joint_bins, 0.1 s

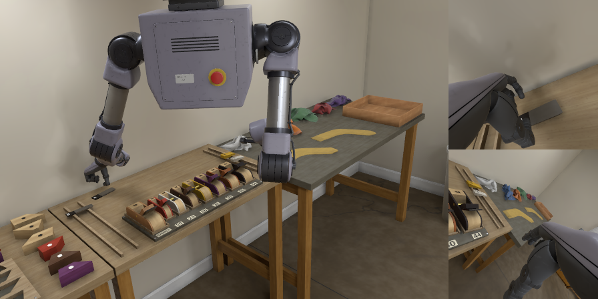R joints -29 -4 127 158 57 -161, 331 -196 1022, 7 -13 -99, 94 -32 11, 96, tips 15 -12 123, 26 105 124, 5 106 125, -16 106 122, -40 102 103. L joints 0 24 62 -14 -50 78, 388 574 899, -1 0 -100, -39 -92 0, 25, tips 15 -19 109, 23 -74 110, 5 -44 74, -11 -40 66, -27 -38 59. Torso joints 787. Base. Camera -1124 -195 1698, 91 12 -39, 10 -99 -6

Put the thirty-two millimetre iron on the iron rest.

128 128 128 128 128 128 255 128 128 128 128 128 128 128 128 128 128 128 128 128 128 128 128 128 128 128 128 128 67 128 128 128 128 128 128 128 128 128 128 128 128 128 128 128 128 128 128 128
